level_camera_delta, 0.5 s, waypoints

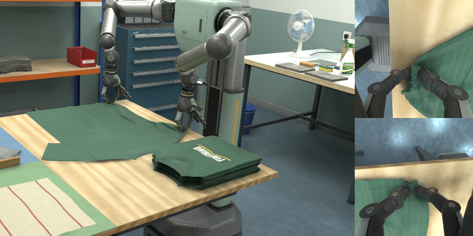R -292 715 2327, 1 100 1, 78 -2 63, 7, tips 0 -15 144, 23 98 133, 0 10 146, -23 103 129. L 87 715 1995, 0 100 0, -77 0 -64, 7, tips 0 15 144, 23 -102 129, 0 -10 147, -23 -103 129. Base. Camera 733, 2 32 95, 100 -8 0

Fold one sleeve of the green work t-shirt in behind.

R500502501500500500493t500506501i500504496m500492501r500500499 L501502501500500499493t500497500i500499500m500506499r500500500 B500500500
